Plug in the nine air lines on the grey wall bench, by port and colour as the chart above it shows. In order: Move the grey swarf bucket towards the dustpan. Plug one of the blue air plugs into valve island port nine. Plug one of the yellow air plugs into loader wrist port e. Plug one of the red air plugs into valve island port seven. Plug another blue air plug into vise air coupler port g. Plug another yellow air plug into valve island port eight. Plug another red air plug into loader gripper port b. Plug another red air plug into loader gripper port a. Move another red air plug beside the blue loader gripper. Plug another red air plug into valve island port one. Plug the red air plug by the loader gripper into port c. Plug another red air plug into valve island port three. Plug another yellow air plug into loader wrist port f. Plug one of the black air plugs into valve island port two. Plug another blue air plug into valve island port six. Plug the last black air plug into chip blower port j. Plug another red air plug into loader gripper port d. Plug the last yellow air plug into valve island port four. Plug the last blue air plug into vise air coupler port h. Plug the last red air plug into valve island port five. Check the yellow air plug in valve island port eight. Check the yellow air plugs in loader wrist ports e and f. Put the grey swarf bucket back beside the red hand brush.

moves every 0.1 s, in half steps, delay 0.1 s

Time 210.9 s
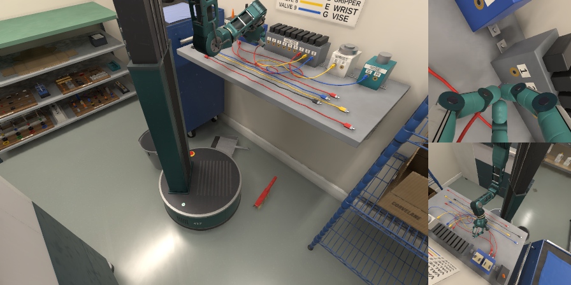C546 R558613536553565555585462463004t500493652i508505654m487507652e495578455

hold
hold
hold
hold
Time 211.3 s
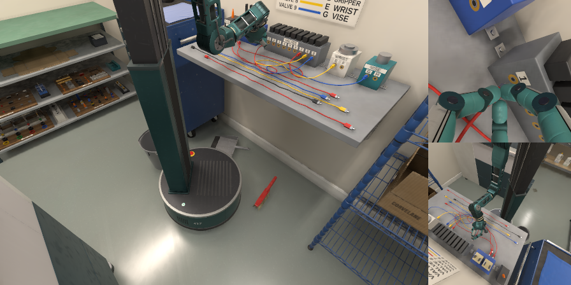C546 R560614537553565555585462464004t500493652i508505654m487507652e496578455

hold
hold
hold
R508498506499500502500
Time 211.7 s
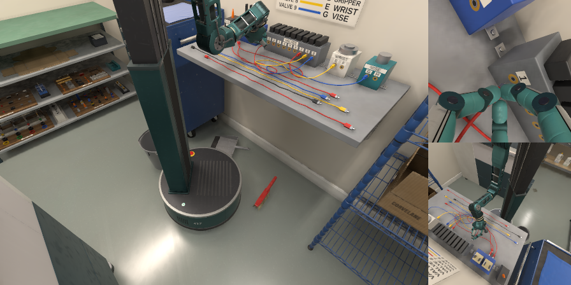C546 R560614537553565555585462464004t500493652i508505654m487507652e496578455

R515498511497502503500
R519498512
R517500512
R517500512
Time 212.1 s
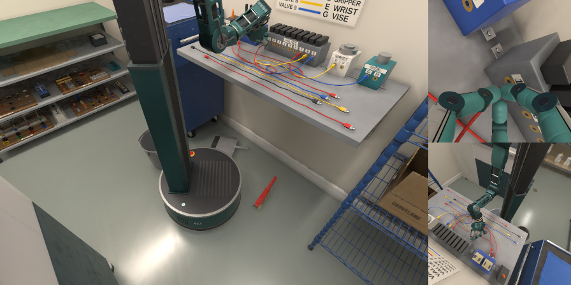C546 R562614539552567553585463464004t500493652i508505654m487507652e499577458

R516498513
R519496517
R521496518
R517498516
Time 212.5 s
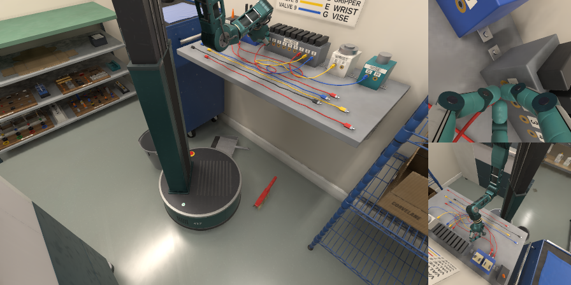C546 R564614540552567553585463464004t500493652i508505654m487507652e501577460

hold
Ri499500499
hold
Rt500507496m511494494
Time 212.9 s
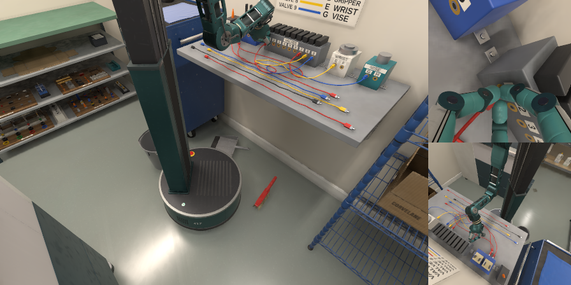C546 R565614541552567553585463464003t500492652i507504653m488507652e502577461

R508498506t500502499m504498498
R505498504t500499500i501500500m499500500
R504498502t500499500i502501500m499501500
R500500500t500498500i503502501m498501500
R493500495503502497500t500497500i504502501m498501500
